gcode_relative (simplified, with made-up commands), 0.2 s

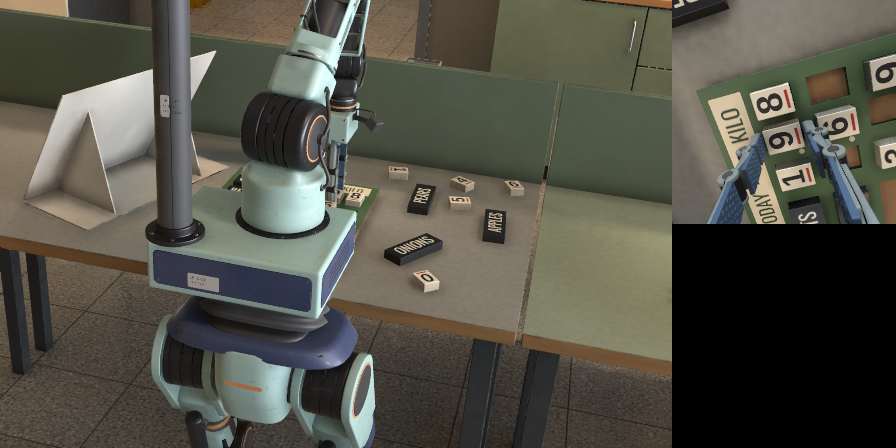R 501 33 39, 1 1 -100, -100 -1 -1, 49. Base. Camera -1236 -390 850, 87 21 -45, 26 -96 6

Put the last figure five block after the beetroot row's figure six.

G91 G1 X0.1 Y-0.1 Z2.1 A0.0 B0.0 C0.0 S57.6
